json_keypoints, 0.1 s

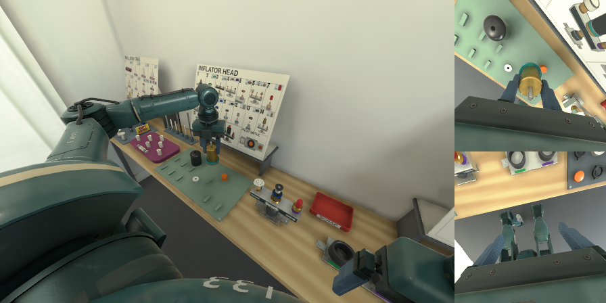R 244 -99 215, 0 0 -100, 0 -100 0, 110. L 440 394 145, 1 -1 -100, 49 -87 1, 41. Base. Camera 98 53 496, 63 49 -60, 61 -79 0
{"right": {"points": [243.5, -98.6, 335.4, 243.6, -33.6, 215.5, 243.5, -163.6, 215.4]}, "left": {"points": [438.8, 395.3, 265.2, 454.7, 367.0, 145.7, 424.5, 420.5, 144.8]}, "base": [0.0, 0.0, 0.000]}

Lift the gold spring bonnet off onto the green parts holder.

{"right": {"points": [243.4, -98.7, 335.4, 243.5, -33.7, 215.4, 243.4, -163.7, 215.4]}, "left": {"points": [439.2, 419.5, 233.2, 448.6, 396.1, 113.4, 431.4, 442.3, 113.1]}, "base": [-0.1, -0.1, 0.000]}
